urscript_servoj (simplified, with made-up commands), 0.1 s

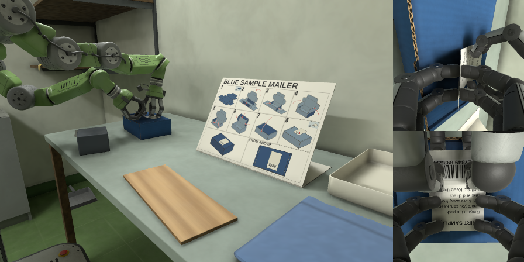R joints -19 51 25 14 52 -129 -20, 594 0 876, -25 2 -97, 8 100 0, 42, tips 19 -29 131, 18 29 131, -18 28 130, -18 -29 130. L joints -32 -29 63 76 137 83 4, 545 2 891, 69 -6 -72, 72 -4 69, 0, tips 18 7 130, 18 -4 130, -18 -5 130, -18 7 131. Torso joints 685. Base. Camera 18 -1109 1141, 59 76 -27, 79 -61 -2
right: servoj([-0.3234, 0.8881, 0.4355, 0.2410, 0.9107, -2.2539, -0.3447])
right: rq_move(170)
right: set_thumb([0.019, -0.029, 0.131])
right: set_index([0.018, 0.029, 0.131])
right: set_middle([-0.018, 0.028, 0.130])
right: set_ring([-0.018, -0.029, 0.130])
left: servoj([-0.5569, -0.5027, 1.0918, 1.3245, 2.3857, 1.4484, 0.0772])
left: rq_move(255)
left: set_thumb([0.018, 0.007, 0.130])
left: set_index([0.018, -0.004, 0.130])
left: set_middle([-0.018, -0.005, 0.130])
left: set_ring([-0.018, 0.007, 0.131])
set_torso([0.685])
set_base([0.000, 0.000, 0.0000])

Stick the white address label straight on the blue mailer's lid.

right: servoj([-0.3216, 0.9011, 0.4128, 0.2380, 0.9084, -2.2474, -0.3506])
right: rq_move(169)
right: set_middle([-0.018, 0.029, 0.131])
right: set_ring([-0.018, -0.029, 0.131])
left: servoj([-0.5571, -0.5022, 1.0929, 1.3237, 2.3847, 1.4508, 0.0755])
left: set_thumb([0.018, -0.004, 0.122])
left: set_index([0.018, 0.010, 0.121])
left: set_middle([-0.018, 0.010, 0.120])
left: set_ring([-0.018, -0.012, 0.116])
